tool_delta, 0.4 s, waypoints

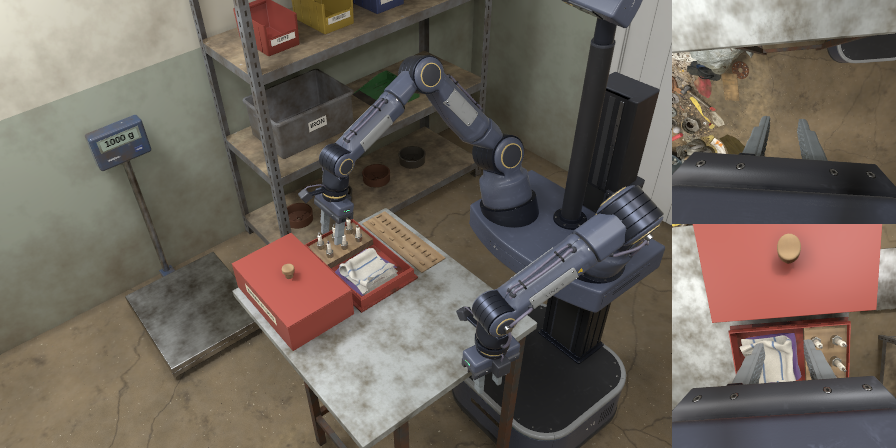R -117 1125 1270, -15 98 -11, -58 0 81, 50. L 217 1179 817, 0 100 0, 90 0 43, 35. Base. Camera 1301, -6 65 76, 100 9 0

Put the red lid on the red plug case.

R606515527500518500500 L500500500 B500500500
